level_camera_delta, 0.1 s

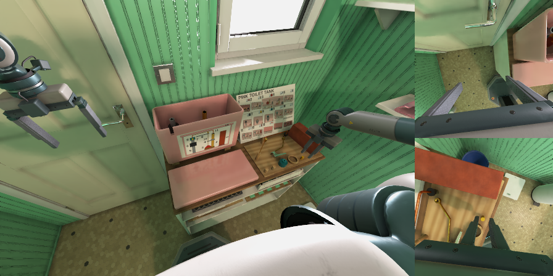R 551 627 446, 0 100 0, 51 -1 -86, 30. L -418 336 301, 0 100 0, 94 0 34, 128. Base. Head -20 48. Camera 1471, 0 75 67, 100 0 0

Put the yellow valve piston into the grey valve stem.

R500505501501500500500 L500500500 B500500500
